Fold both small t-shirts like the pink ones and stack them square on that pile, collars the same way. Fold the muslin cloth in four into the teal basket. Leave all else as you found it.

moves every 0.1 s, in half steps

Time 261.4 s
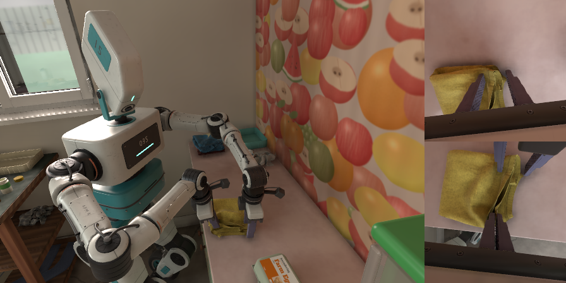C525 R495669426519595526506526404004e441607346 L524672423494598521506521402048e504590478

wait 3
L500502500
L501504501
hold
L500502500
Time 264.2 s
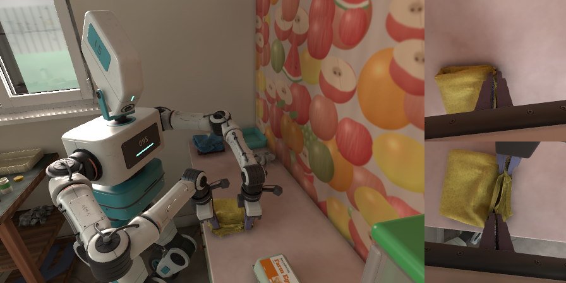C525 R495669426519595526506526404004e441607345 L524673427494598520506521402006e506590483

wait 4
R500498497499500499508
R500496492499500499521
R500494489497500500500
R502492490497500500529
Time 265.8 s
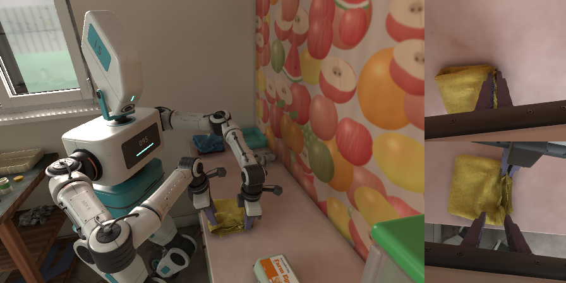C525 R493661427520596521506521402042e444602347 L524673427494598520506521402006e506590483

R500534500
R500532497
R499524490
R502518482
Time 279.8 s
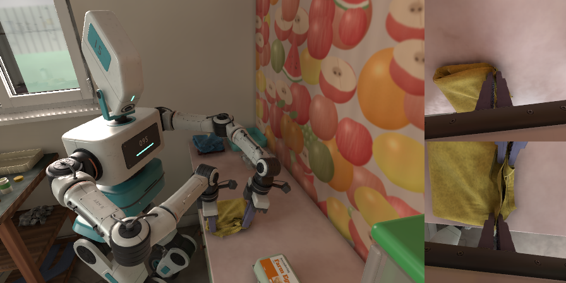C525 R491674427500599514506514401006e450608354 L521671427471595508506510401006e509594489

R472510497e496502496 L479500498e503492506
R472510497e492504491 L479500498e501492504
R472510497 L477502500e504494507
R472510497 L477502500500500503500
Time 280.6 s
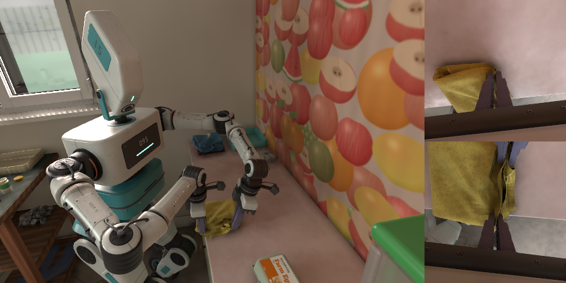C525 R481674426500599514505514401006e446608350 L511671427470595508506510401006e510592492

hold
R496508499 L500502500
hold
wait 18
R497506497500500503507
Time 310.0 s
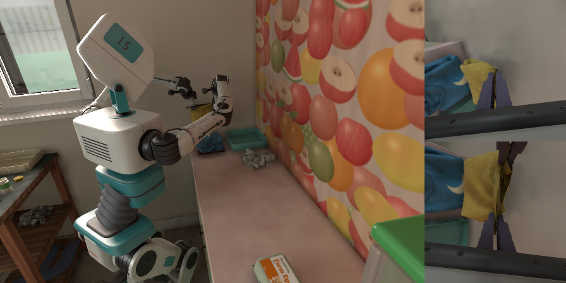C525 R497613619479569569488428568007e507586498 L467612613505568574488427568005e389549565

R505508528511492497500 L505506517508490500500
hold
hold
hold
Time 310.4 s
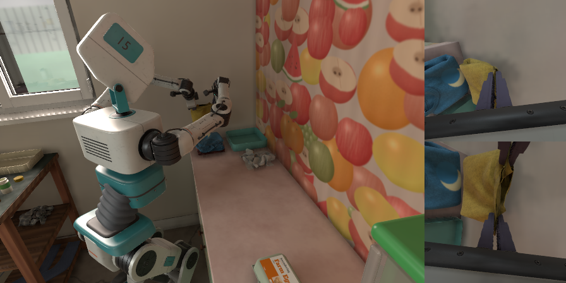C525 R497614621478567571486425565007e505587500 L467613615503566575486426566005e392550564

R501500501 L499500501501500499500
hold
L500500500
hold
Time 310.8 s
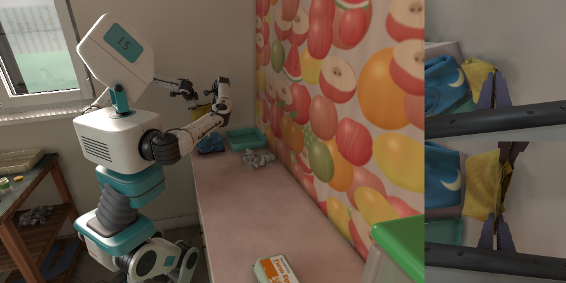C525 R497614621478567571486426565007e505587500 L467613615503565576486425565005e392550564

hold
hold
hold
hold
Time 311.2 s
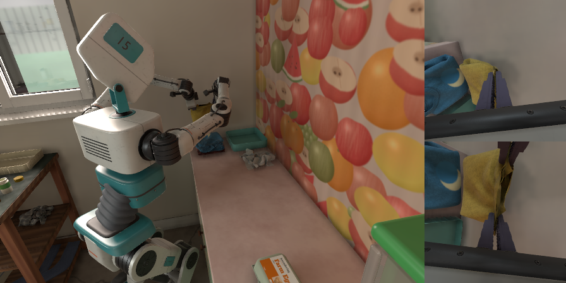C525 R497614621478567571486426565007e505587500 L467613615503565576486426565005e392550564

hold
hold
hold
hold
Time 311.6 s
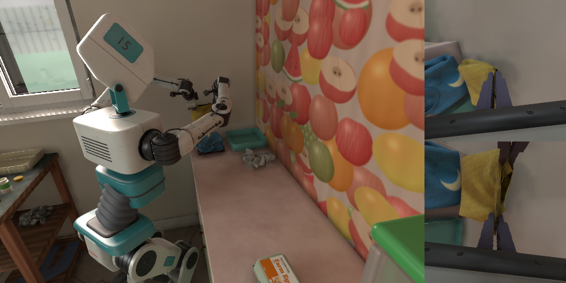C525 R497614621478567571486426565007e505587500 L467613615503565576486426565005e392550564

hold
hold
hold
hold
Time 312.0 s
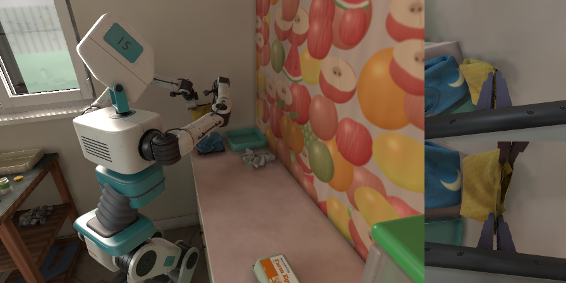C525 R497614621478567571486426565007e505587500 L467613615503565576486426565005e392550564

hold
hold
hold
hold
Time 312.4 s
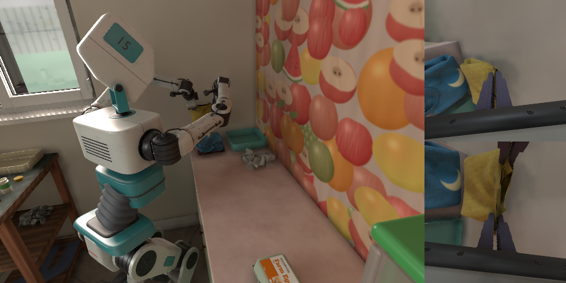C525 R497614621478567571486426565007e505587500 L467613615503565576486426565005e392550564

hold
hold
hold
hold
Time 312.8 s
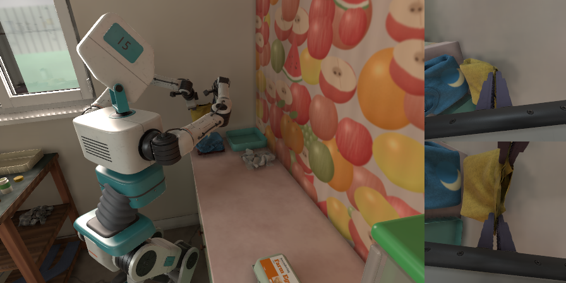C525 R497614621478567571486426565007e505587500 L467613615503565576486426565005e392550564

hold
hold
hold
hold
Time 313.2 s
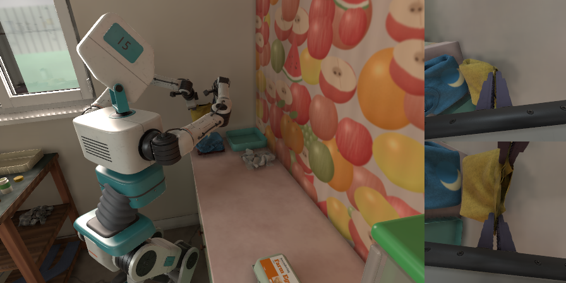C525 R497614621478567571486426565007e505587500 L467613615503565576486426565005e392550564

hold
hold
hold
R497504503499500499500 L497502503499500499500
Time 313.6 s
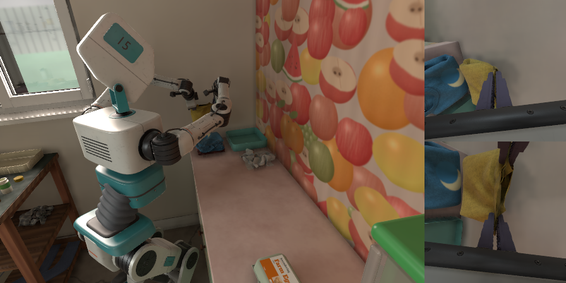C525 R497614621478567571486426565007e505587500 L467613615503566575486426565005e392550564

R496508504497500500500 L494504506497500500500
R491510505497500500500 L493504507497500500500
R494510506497500500500 L494504506499500499500
R494510506496500499500 L493504504497500497500
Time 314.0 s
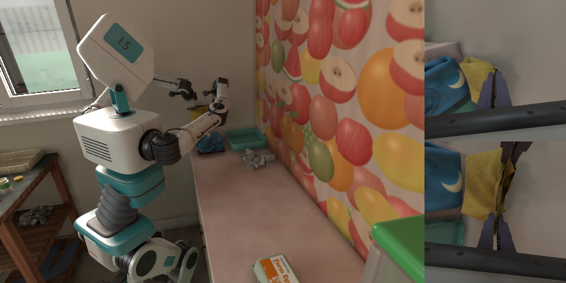C525 R496617622478569569486427567007e502587502 L466614616504567574485427567005e390550565

R494510506 L493506504
R496514504496500499500 L496510504497500500500
R499518501 L499516501496500499500
R500518500496500499500 L500520500496500499500
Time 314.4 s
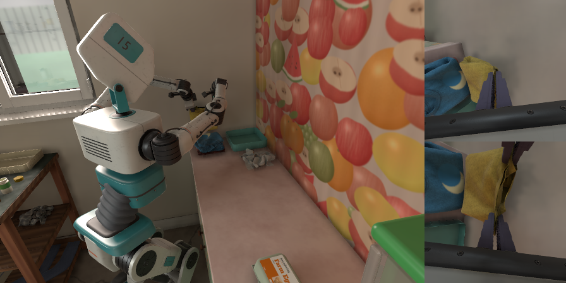C525 R495620623479571567485430569007e499587504 L465616617505569572485429569005e389551567

R501518496496500499500 L501520496496500499500
R502514487493500498500 L504514487493500498500
R506512477493500498500 L508510476492500497500
R509510475493500498500 L508510470490500498500
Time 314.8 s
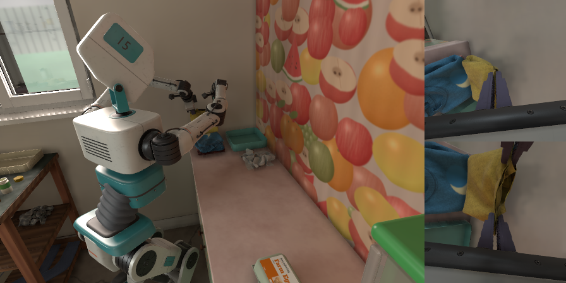C525 R496623620480574564484433573007e500587504 L466620613506573568484433573005e389553568

R510512470490500498500 L508512468492500500500
R509514466 L509516463
R511518459 L512520455e519498488
R514524454 L514522451e523496483
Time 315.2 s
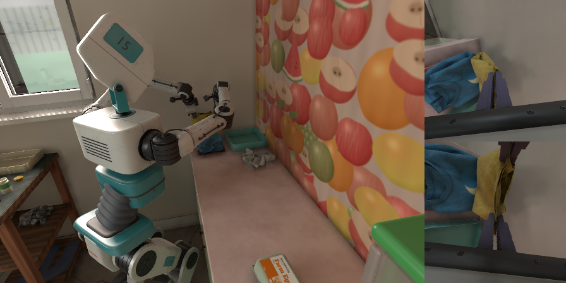C525 R498627611480577561484436575007e508589498 L468624604506575566484435574005e392553566

R512524455 L514524451e524500485
R509528458 L512532452e527506488
R509536458503498500500 L511540454501500499500
R509538458504498501500 L512542455503500500500
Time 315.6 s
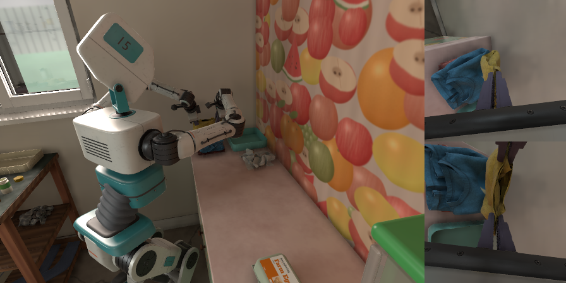C525 R501634602480575562484435574007e518595487 L471631594506574567484434574005e398554563

R511538459504500501500 L512542455504500501500
R508540465506500503500 L509544461507500502500
R506540469508500503500 L508544468508500500500
R506540472508500503500 L506546469507500502500
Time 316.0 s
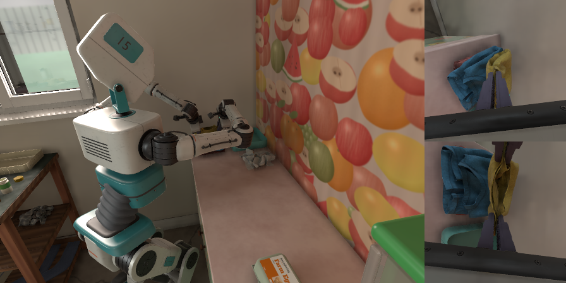C525 R502642594479572567485430570007e525602476 L473641585505570571485430570005e406558560

R506538475507498502500 L506544472508500503500e540522475
R506534480507498502500 L505538479507500502500
R503530486 L505532485506500500500e523530495
R502528490504500501500 L503530489e517540506
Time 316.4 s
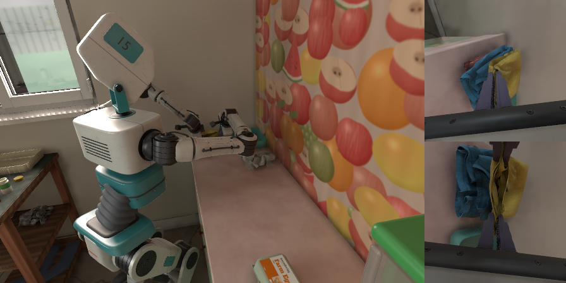C525 R503650590478568570486427567007e528607469 L474649581504567574486427567005e413564557

R503526492 L503530489503500500500e514544509
R502516493503500500500 L502518493503500500500
L500504500503500500500
R500500500
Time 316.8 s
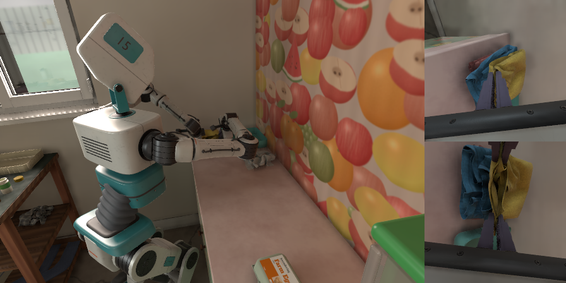C525 R504652589478567571486426566007e528610467 L474652580504565576486426565005e414569558

L500500500
hold
hold
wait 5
R499504499 L501504499500498500500
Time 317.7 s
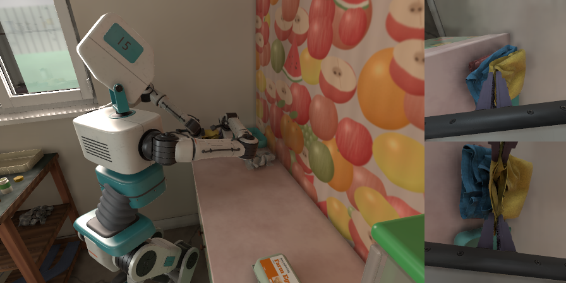C525 R504652589478567571486426566007e528610467 L475652579504565575486426565005e414569558

R500508497500500500519 L501508496499498501521
L501506496
hold
hold
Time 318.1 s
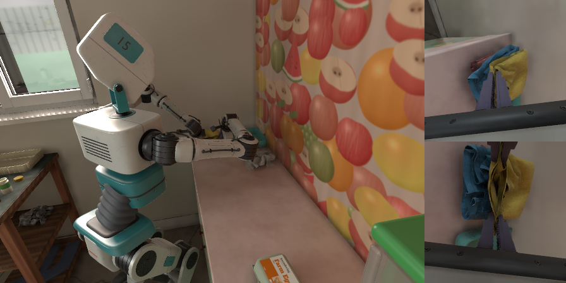C525 R504653589478567571486426566013e528610466 L475653579503566575486426566011e415570557

hold
hold
R500500497 L501500499
R502500487494500500500 L503500489496500499500
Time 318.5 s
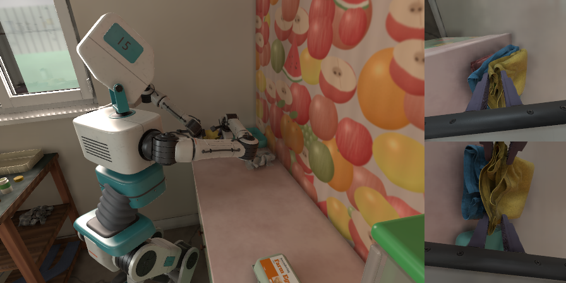C525 R504654588478567570486426566026e528610466 L475653578503566575486426566026e415570557

R505502476489500497500 L505500476489500497500
R506500472487500496500 L506502472486500497500
R508502470486500497500 L506502472486500497500
R509502469483500497500 L508502468483500497500
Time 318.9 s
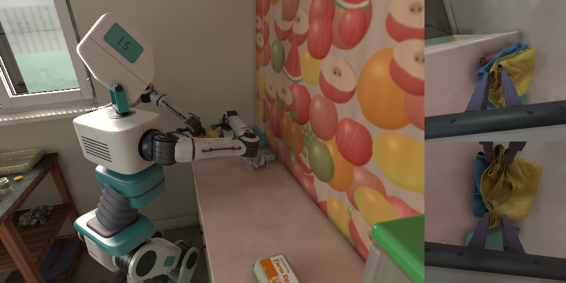C525 R506654582480575563484434573026e530607465 L476654572505574567484434573026e414570558

R506502466480500497500 L506502466482500495500
R506500466480500497500 L506502466482500495500
R506498466480498497500 L508498468480500497500
R505478476479498495500 L506478475480500497500
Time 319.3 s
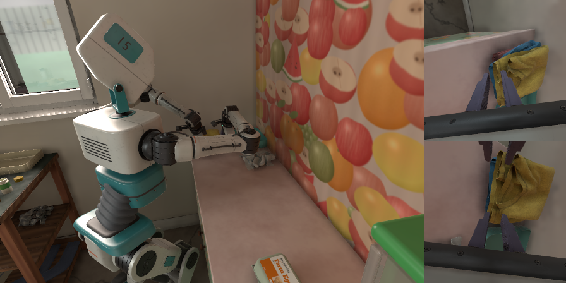C525 R507653574482584551482446582026e530603465 L478653565507583556482446582026e412570560

R502456487479500495500 L503454486480500497500
R500444492482500495500 L500444492482500495500
R500444492482500495500 L500444492482500495500e467474515
R502444490480500497500 L502444490480500497500e470476512
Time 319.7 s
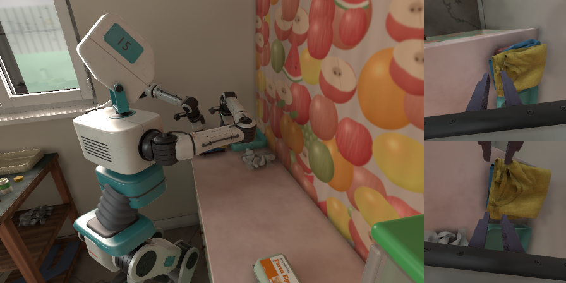C525 R507641572485591538481460589026e528594472 L478641562510590543481459589026e406565564

R500446492482500495500 L502448493482500495500e474480511
R500466494489500497500 L500470494489500497500e486492508
L500490497
hold
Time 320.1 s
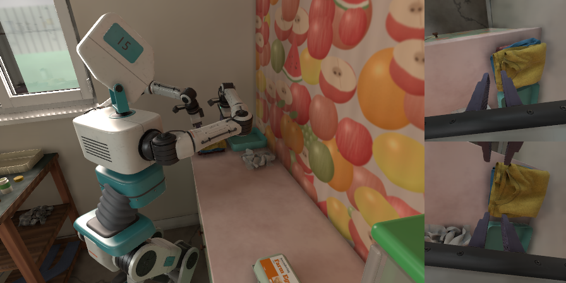C525 R507635571486594531480466592026e525588477 L478635561512592537480466592026e402563566

hold
hold
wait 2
R489492472494512500500 L480492494494510506500
R477484444487524498500 L462484487489522508500
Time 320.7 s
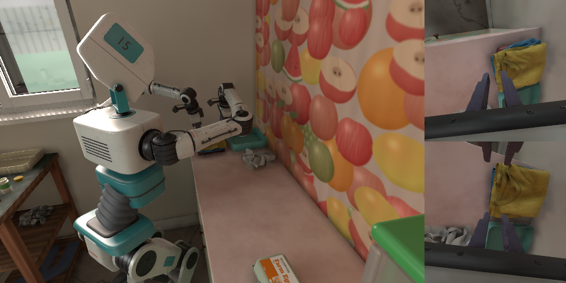C525 R506635569487594530484468593026e526588476 L477635561511593535484467593026e401563567

R472480433484528498500e510470473 L455480485486526508500
R472482433483528500500e507472479 L455482485486526511500
R474482433483528500500 L456482486486526511500
R473482432484528498500 L455482485486526511500
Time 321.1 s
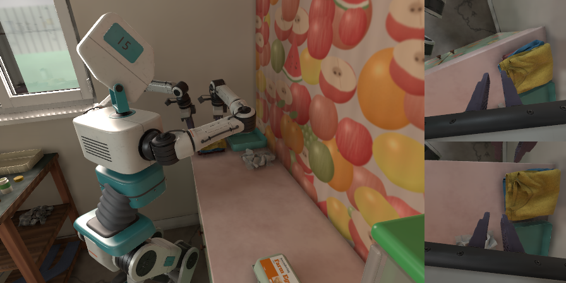C525 R500630554494597521504479598026e528582471 L467630558510597522505477597026e391562572

R470482432484528498500 L454484486486526511500
R472482433483528500500 L455482485486526511500
R472482433483528500500 L455480485486526511500
R472480433483528500500 L454480486486526511500
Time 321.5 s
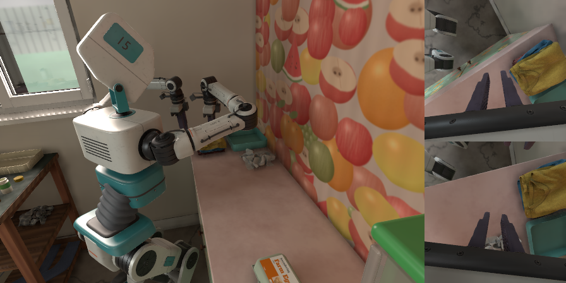C525 R494626539499599511525490596026e529578467 L457626554506599510526489596026e383563576

R472480433483528500500 L454482486486526511500
R473482437484526498500e497468489 L458484488487524510500e474498505
R482490461489516500500e496472490 L475490491493514507500e486496503
R493496487496506501500 L492496497
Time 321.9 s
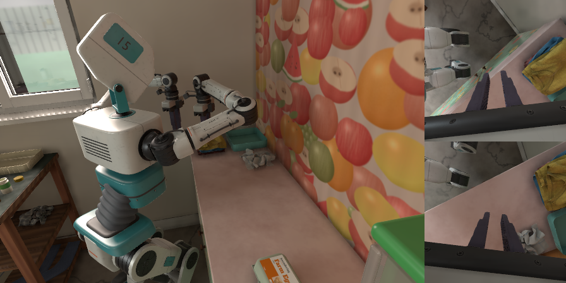C525 R488623527501600501542499591026e528573465 L448623552500600501542499591026e378564578

L500500500
R501500501
hold
hold
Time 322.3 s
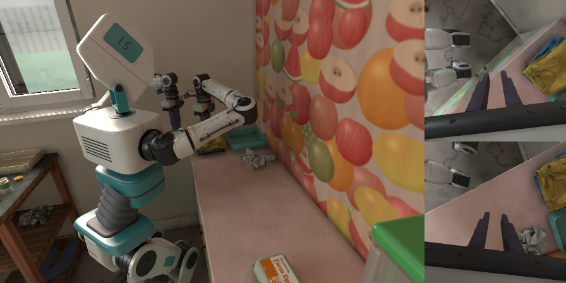C525 R488623527500600500542500591026e528572465 L448623552500600501542500591026e378564578

Le496488496
Le492464486
Le489448477
Le491444473
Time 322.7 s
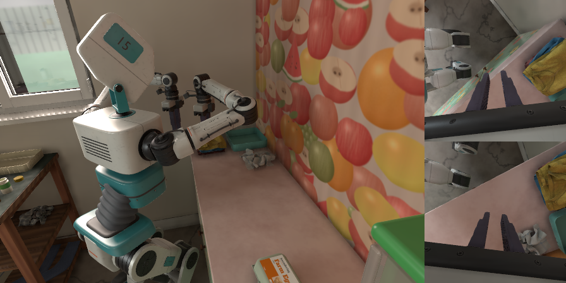C525 R488623527500600500542500591026e528573465 L448623552500600501542500591026e377557575

Le491446470
Le494448467
Le495456469
hold
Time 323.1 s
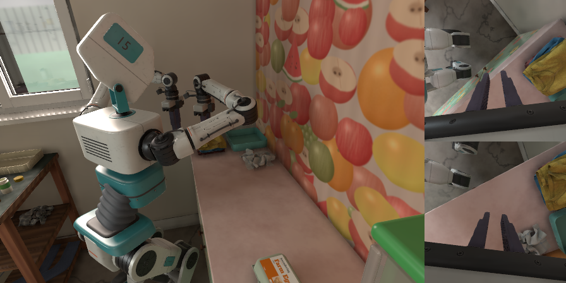C525 R488623527500600500542500591026e528573465 L448623552500600501542499591026e376546568

hold
hold
B500500501
B500500508
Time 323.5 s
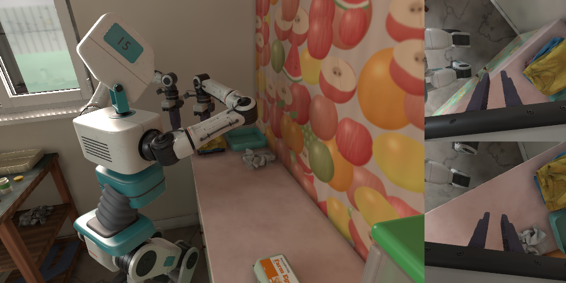C525 R488623527500600500542500591026e528573465 L448623552500600501542500591026e375545567

B500500518
B500500529
R499500501 L499500501 B500500540
B500500549
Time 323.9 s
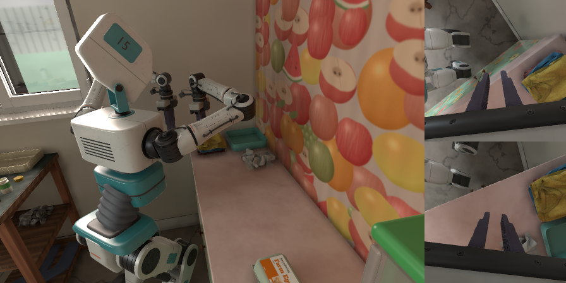C525 R481623535500600500533500595026e528573476 L438623556500600501532500595026e367545565

B500500557
R499500501 B500500563
L499500501 B500500569
B500500573
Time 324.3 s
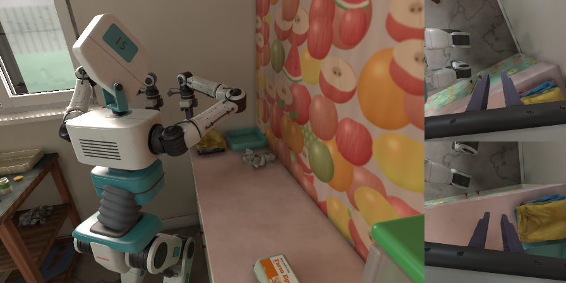C525 R465623550500600500513500599026e523572500 L419623562500600501513500599026e348545556

B500500576
B500500577
B500500577
B500500575
